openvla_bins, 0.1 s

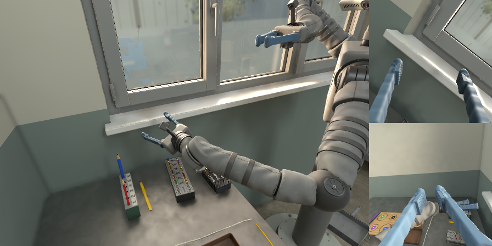R 254 -262 638, -82 36 -44, -56 -39 73, 18. L -109 11 781, -61 -31 73, 68 -68 28, 104. Camera 1428, -5 -88 -47

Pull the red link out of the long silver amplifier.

128 128 128 128 128 128 37 135 139 135 111 137 134 214
